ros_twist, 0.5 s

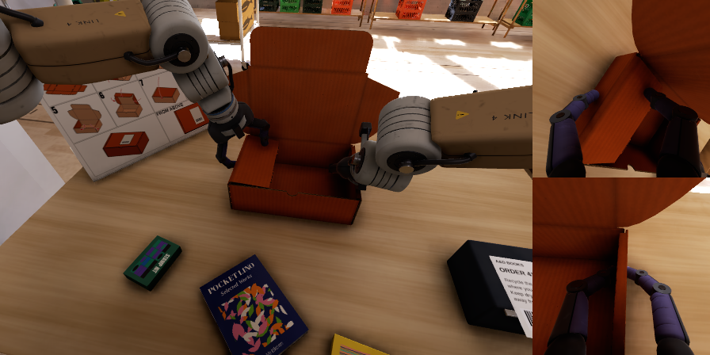R 589 -115 30, 72 0 -69, 0 -100 0, 5, tips 0 -12 145, 0 10 146. L 567 121 76, 37 -20 -91, 57 -72 39, 66, tips 0 42 146, 0 -41 146. Base. Head 9 44. Camera 112 11 447, 71 11 -70, 15 -99 0

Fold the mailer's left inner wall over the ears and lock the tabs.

right_twist: {linear: {x: 0.000, y: 0.001, z: 0.000}, angular: {x: 0.00, y: 0.00, z: 0.00}}
right_gripper: {position: 0.000}
right_thumb: {thumb_x: 0.000, thumb_y: 0.000, thumb_z: 0.000}
right_index: {index_x: 0.000, index_y: 0.000, index_z: 0.000}
left_twist: {linear: {x: 0.016, y: 0.007, z: -0.013}, angular: {x: 0.21, y: -0.25, z: -0.43}}
left_gripper: {position: 0.056}
left_thumb: {thumb_x: 0.000, thumb_y: -0.009, thumb_z: 0.000}
left_index: {index_x: 0.000, index_y: 0.009, index_z: 0.000}
cmd_vel: {linear: {x: 0.000, y: 0.000}, angular: {z: 0.000}}
head: {pan: 0.00, tilt: 0.00}
